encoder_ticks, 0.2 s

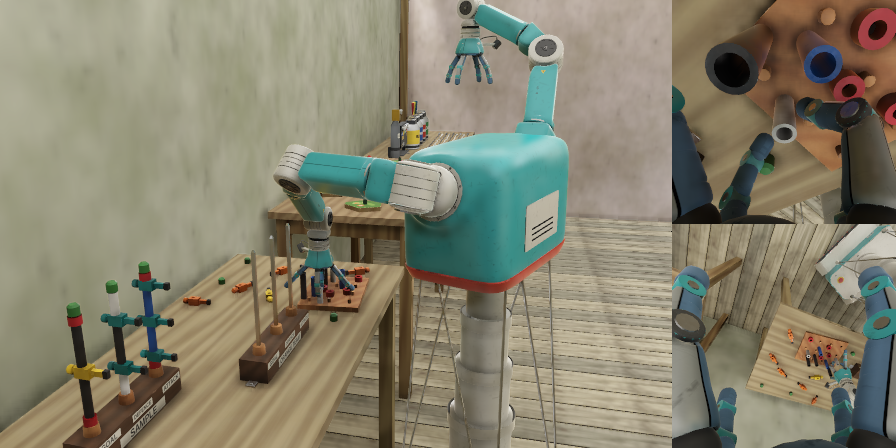R joints -1 145 17 67 141 -116 -91, 317 -479 615, 0 0 -100, 0 100 0, 126, tips 0 -73 123, 72 0 123, 0 72 123, -72 0 123. L joints 94 23 -116 79 -75 50 10, 474 82 56, 0 0 -100, 53 -85 0, 29, tips 0 22 123, 96 0 109, 0 -21 123, -92 0 112. Torso joints 430. Base. Camera -605 1328 728, 61 -74 -28, -78 -63 -2
2031,3693,2242,2808,3652,733,1013,126,0,-73,123,72,0,123,0,72,123,-72,0,123,3120,2309,732,2946,1194,2615,2157,29,0,22,123,96,0,109,0,-21,123,-92,0,112,430,0,0,2048

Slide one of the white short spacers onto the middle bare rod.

2031,3693,2242,2808,3652,733,1013,126,0,-73,123,72,0,123,0,72,123,-72,0,123,3120,2309,732,2946,1194,2614,2157,24,0,18,123,96,0,109,0,-17,123,-96,0,109,430,0,0,2048
